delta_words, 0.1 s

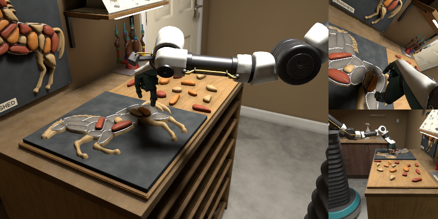R -63 385 791, -1 100 0, -59 0 81, 38, tips 15 10 124, 15 83 125, 7 43 74, -10 40 66, -22 39 59. Base. Camera 471, -1 47 88, 100 1 0

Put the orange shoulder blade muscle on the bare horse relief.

R right 33 up 4 away 35 cw 2 tipright 1 open 1t500499500i500500500m500500500r500500500l500500500 B500500500
